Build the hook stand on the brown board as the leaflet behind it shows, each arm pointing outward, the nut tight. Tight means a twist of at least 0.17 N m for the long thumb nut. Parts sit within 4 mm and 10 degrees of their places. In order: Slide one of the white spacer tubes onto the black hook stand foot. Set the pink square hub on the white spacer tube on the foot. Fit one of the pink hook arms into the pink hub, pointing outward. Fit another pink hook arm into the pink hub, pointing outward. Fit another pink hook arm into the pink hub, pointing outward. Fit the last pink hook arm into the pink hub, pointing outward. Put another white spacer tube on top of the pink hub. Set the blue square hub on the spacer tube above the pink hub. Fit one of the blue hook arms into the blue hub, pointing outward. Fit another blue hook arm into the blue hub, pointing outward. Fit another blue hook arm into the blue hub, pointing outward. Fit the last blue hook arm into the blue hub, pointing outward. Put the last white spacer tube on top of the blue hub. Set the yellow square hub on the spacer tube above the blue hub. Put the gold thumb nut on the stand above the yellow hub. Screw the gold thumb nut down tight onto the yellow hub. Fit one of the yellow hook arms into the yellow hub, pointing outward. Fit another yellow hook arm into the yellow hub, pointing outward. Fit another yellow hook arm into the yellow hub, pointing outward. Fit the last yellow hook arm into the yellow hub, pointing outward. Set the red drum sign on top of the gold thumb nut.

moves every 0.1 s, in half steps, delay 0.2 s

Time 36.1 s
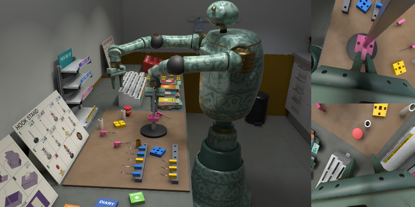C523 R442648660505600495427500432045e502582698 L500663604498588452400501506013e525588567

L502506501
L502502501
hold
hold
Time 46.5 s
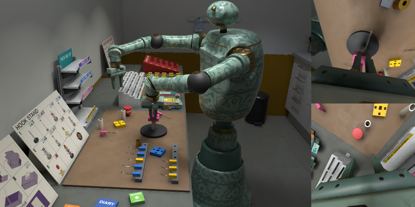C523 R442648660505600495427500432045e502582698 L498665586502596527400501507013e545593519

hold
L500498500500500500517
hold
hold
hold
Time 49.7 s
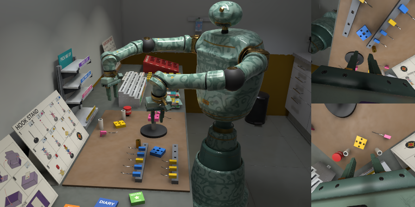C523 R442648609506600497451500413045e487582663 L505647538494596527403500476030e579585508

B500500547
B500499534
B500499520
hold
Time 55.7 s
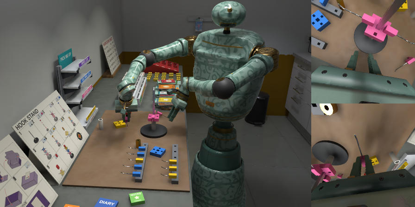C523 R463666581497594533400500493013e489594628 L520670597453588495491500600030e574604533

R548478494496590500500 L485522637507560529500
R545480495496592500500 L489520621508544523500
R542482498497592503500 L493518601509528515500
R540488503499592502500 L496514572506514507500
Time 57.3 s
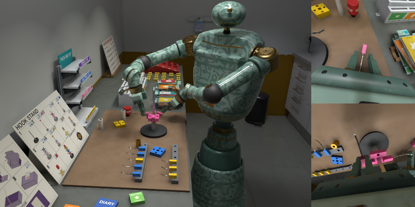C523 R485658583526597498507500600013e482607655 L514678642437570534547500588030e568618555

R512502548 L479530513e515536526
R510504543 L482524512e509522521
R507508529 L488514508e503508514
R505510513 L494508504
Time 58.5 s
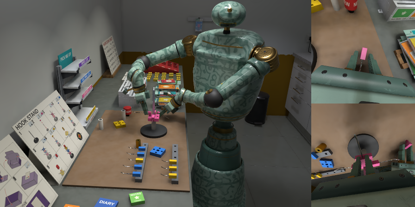C523 R489662596525597499507500600013e481610668 L508686646437570534546499589030e571627563

R500504500
R502510501
R502512501
R501510503
R500506500
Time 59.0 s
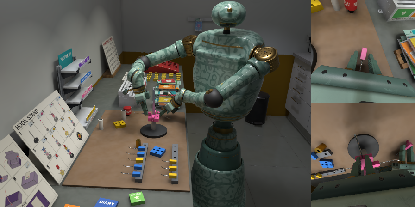C523 R489664596525597498507500600013e481611668 L508685646437570534546499589030e571627563

R500502500
hold
hold
hold
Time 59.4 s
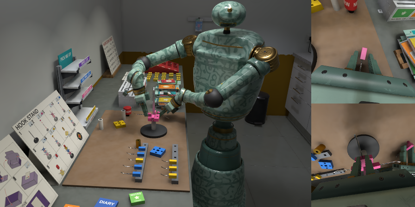C523 R489665596526597499507500600013e482611668 L508685646437570534546499589030e571627563

R500502500500500500532 L500500500500500500470
hold
hold
R502498501499500502500
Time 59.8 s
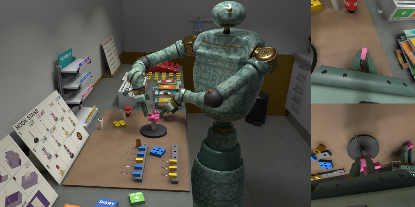C523 R488665596526597499507499600033e482611668 L508686646437570534546499589013e571627563

R500494500
R497490501 L501498498
R496482500 L501496498
R493472501 L500490500
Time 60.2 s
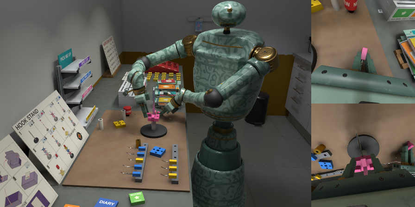C523 R488665596525597498507500600045e482611668 L508686646437570534546499589013e571627563

R484464502501494503500 L502480496
R470462505501484509500 L505470489499500497500
R450468512499470517500 L511462468496498490500
R428480518497456527500 L520458441492494482500
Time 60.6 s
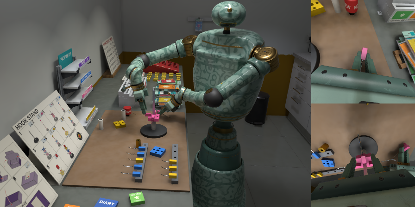C523 R485658596524597499504500600045e480608668 L509683645438571533546499589013e571626562

R407492522494446536500 L531456415489486474500
R392504527486438544500 L540456393486478466500
R384514530478434547500 L540454382486470466500
R381524531471432549500 L533450379488462471500
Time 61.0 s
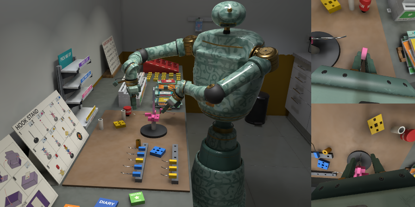C523 R468655600501600500469500595045e478600670 L514673630447581525539498592013e569617551

R387536527465434548500 L519448387493462484500
R393546523458438543500 L503450399496468498500
R410548519455446536500 L494460420499478508500
R427546515455454529500 L491474444500488511500
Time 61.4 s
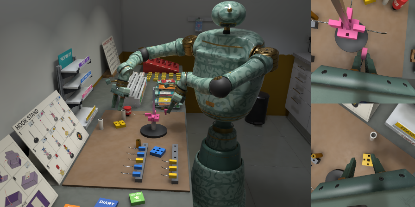C523 R443662606474592471427500568045e481601687 L519663605457590507515499599013e571603536

R445536512463466522500 L491484468501496509500
R461526510475478513500
R478516506485488509500
hold
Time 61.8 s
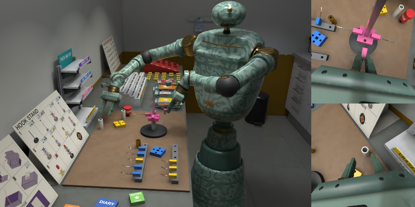C523 R428671609472574439409500541045e486608697 L517658594451587504507500600013e577599528

R500500500497500501500
hold
hold
R498506495 L493500501
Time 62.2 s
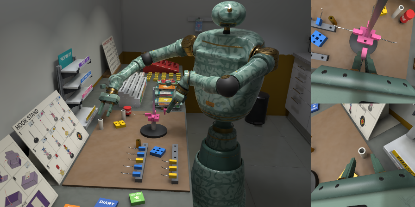C523 R426672609473571435408500538045e486610697 L517658594451587504507500600013e577599528

R496514488 L484502502
R492522477500502500500 L471502501500502500500
R490528472 L462502502502504501500
R492528473 L466504503
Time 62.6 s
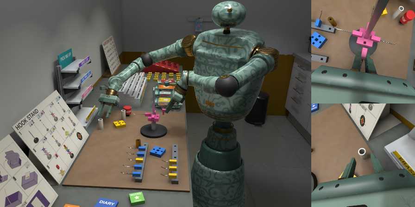C523 R425674607473571435408500538045e486612695 L515658595451587504507500600013e576600528

R491522479 L475508503502502501500
R495514487 L487508501
R497508492 L496508500
L502510501
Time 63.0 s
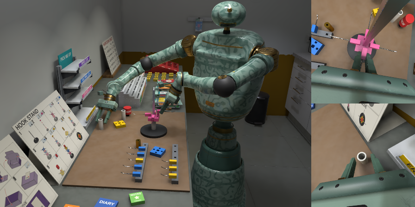C523 R423680602472571435408500539045e486616687 L508660595451587506509498600013e574601531

R501500498 L502510501
L502508501
L502504501
hold
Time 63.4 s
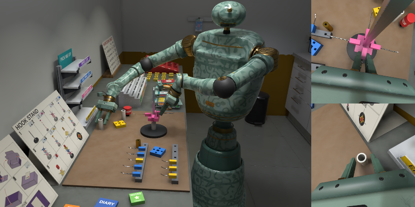C523 R423681601472571435408500539045e486617685 L508662595451587506509498600013e574602531

L500500500
hold
hold
L502502501
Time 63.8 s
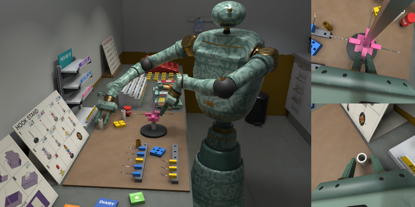C523 R423681601472571435408500539045e486617685 L508663595451587506509498600013e575603532

L502504501
L501508503
L501510503
L502510501
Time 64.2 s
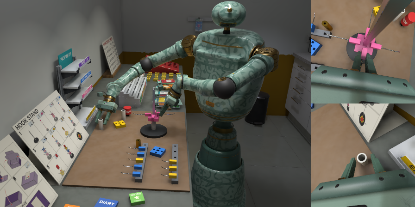C523 R423681601472571435408500539045e486617685 L508663595451587506509498600013e575603532

L500506500
L500502500
hold
hold
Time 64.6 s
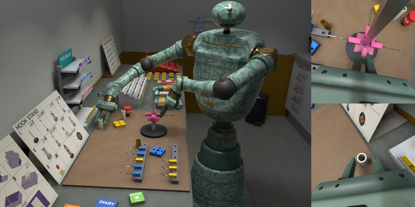C523 R423681601472571435408500539045e486617685 L508665595451587506509498600013e575604532

R500498500500500500460 L502500501500500500540
R500498500500500500460 L502500501500500500540
R502498501500500500460 L500500500500500500537
hold
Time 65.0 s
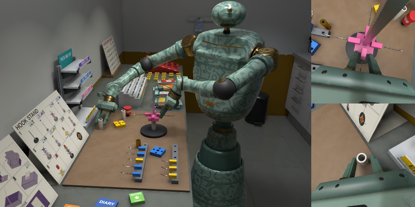C523 R423681601472571435408500539026e486617685 L508665596451587506509498600045e575604532

hold
L502498501
R500498500 L504496500
R500494500 L506490500
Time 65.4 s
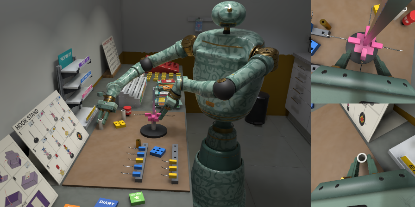C523 R423681601472571435408500539024e486617686 L508665596451587506509498600067e575605532

R500486500 L510480498
R502478501 L517470496
R502468501502500501500 L523464486500492500500
R502460501503498499500 L526460469499480502500
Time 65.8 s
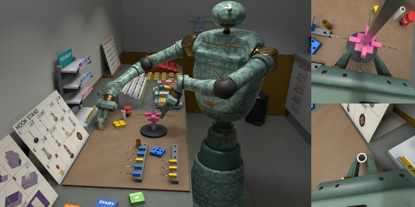C523 R423679601472571435408500539024e486616686 L509662595451587506509498600067e575603531

R514454497508492497500 L525470445499464502500
R532448496518486492500 L522488416499444502500
R552444494528476490500 L516510394499428502500e522502479
R573438496534466490500 L508534382500418500500e515514489
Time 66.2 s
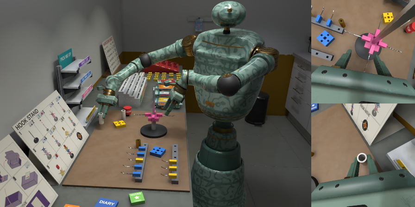C523 R425670601476574438407499536024e484611688 L514656586450586496489499599067e578598526

R588430502534462492500 L495554381502416496500
R596422509528462496500 L482564387502418494500
R596416514517462496500 L474566401503428493500
R597412516508464497500 L468560420505442493500
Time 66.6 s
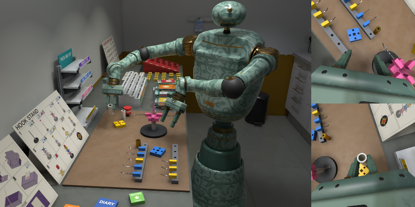C523 R441656601493588453401499512024e481600688 L514664561462587469435499576067e581599523

R597410516499466497500 L470548442506460496500
R596408518491466496500 L474530463505480498500
R598408519481466494500 L483516482503492499500
R601410518473468491500 L493506495
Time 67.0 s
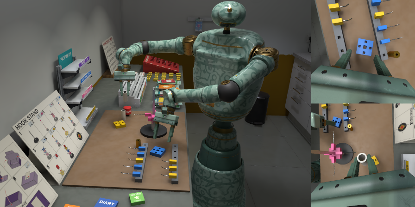C523 R462637604505589456401499487024e481592696 L508676546480590462411500546067e578605529

R597416516472470489500
R585426514470472488500 L500500500
R567444510474478489500
R546462508480484490500
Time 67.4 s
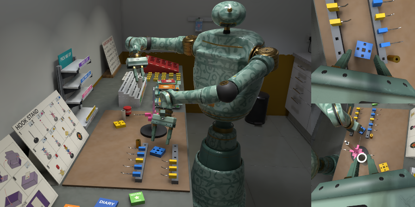C523 R482619608521579443406500465024e486587707 L506677544481591462410500544067e577607530

R526478504488490493500
R511490500
hold
hold
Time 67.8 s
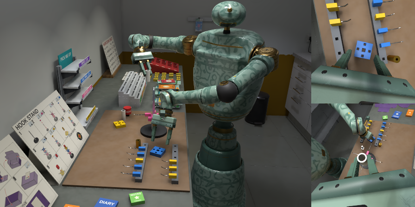C523 R491612609531570436410500456024e490586713 L506677544481591462410500544067e577607530

hold
R505500493 L499508497502500501500
R511500483 L495518496
R517500470 L495528491503500499500
R519500460 L495536487503500499500
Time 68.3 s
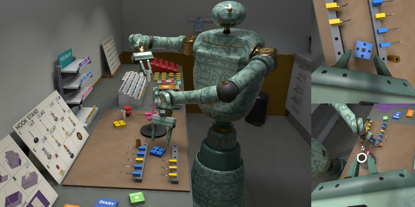C523 R491612609532570436410500456024e490586713 L506678544481591462410500544067e577607530

R523500455 L494536489
R523500455500502500500 L494528489
R520502461 L497520492
R517506468e487500473 L498510495
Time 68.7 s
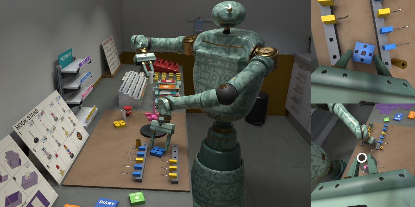C523 R495612601532570437410500456024e486588706 L504685542482591464410500544067e577611533

R509510482
R505516493
R503520499 L502500501
R500522500
